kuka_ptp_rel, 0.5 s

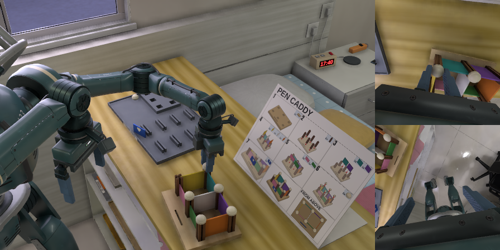R joints 125 21 -89 100 -55 97 -98, 352 -27 332, 0 0 -100, 0 -100 0, 110. L joints 74 55 -68 85 82 -99 70, 506 344 111, -2 -3 -100, 67 -74 0, 26. Torso joints 408. Base. Camera 799 -563 980, -29 74 -60, 93 37 1

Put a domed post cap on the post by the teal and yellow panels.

R: PTP_REL {A1 -0.06, A2 -0.13, A3 -0.05, A4 -0.22, A5 -0.04, A6 0.03, A7 -0.10}
L: PTP_REL {A1 -0.92, A2 -0.13, A3 -0.20, A4 -0.37, A5 -0.45, A6 1.01, A7 -0.30}
L: GRIP(0.0)
